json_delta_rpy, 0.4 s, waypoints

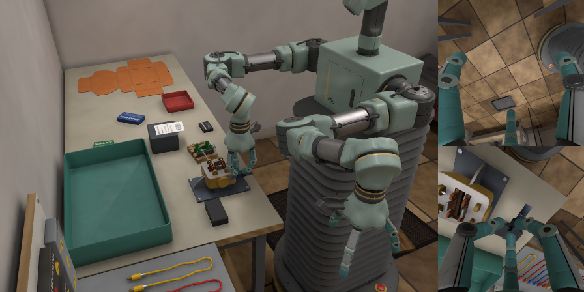R 477 -10 135, 2 0 -100, 12 99 0, 18, tips 0 -21 146, 13 7 147, -14 8 148. L 425 460 217, 0 0 -100, 0 -100 0, 142, tips 0 82 147, 71 -41 147, -71 -41 147. Base. Camera 942 894 903, -34 -76 -55, -90 43 -4

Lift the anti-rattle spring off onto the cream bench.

{"right": {"position": {"x": -9.8, "y": 37.8, "z": -80.0}, "rotation": {"roll": 0.5, "pitch": 1.0, "yaw": 0.1}, "grip": 0.03, "thumb": {"thumb_x": 0.0, "thumb_y": -0.2, "thumb_z": 0.1}, "index": {"index_x": -4.2, "index_y": -0.7, "index_z": -1.9}, "middle": {"middle_x": 4.5, "middle_y": -0.8, "middle_z": -1.5}}, "left": {"position": {"x": -0.2, "y": -0.9, "z": 0.3}, "rotation": {"roll": 0.2, "pitch": -0.1, "yaw": 0.0}}, "base": {"forward": 0.0, "left": -0.1, "turn_left": 0.0}}
